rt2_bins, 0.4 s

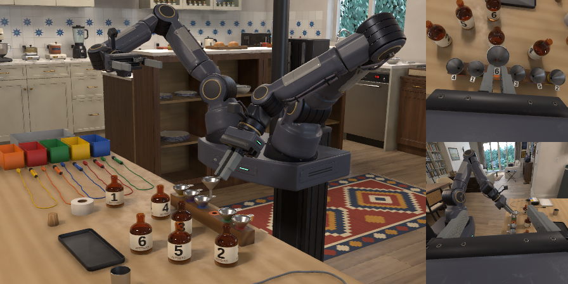R 390 -164 374, -12 99 -7, 99 12 -1, 110. L 417 233 135, 64 -5 -77, -8 -100 0, 12. Camera 1227 1161 499, -63 -75 -22, -77 64 1

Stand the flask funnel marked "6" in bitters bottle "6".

0 128 128 128 128 128 128 0 189 132 147 129 129 110 232
